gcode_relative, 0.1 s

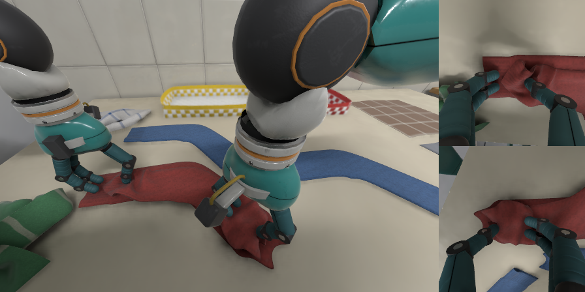R 303 -45 805, 0 0 -100, 69 72 0, 41, tips 0 -30 145, 12 29 147, -12 29 146. L 380 224 802, 0 0 -100, 19 -98 0, 41, tips 0 29 146, 12 -28 147, -12 -28 147. Base. Head 0 40. Camera 193 0 1049, 77 0 -64, 0 -100 0

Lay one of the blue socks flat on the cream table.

T1 G91 G1 X-0.9 Y-0.8 Z0.1 A0.0 B0.0 C0.0 S50.7
T1 M100 (thumb) 0.0 -1.5 0.0
T1 M100 (index) 0.0 1.4 0.0
T1 M100 (middle) 0.0 1.6 0.0
T2 G91 G1 X-0.4 Y1.3 Z0.1 A0.0 B0.0 C0.0 S49.7
T2 M100 (thumb) 0.0 1.0 0.0
T2 M100 (index) 0.0 -1.0 0.0
T2 M100 (middle) 0.0 -1.8 0.0
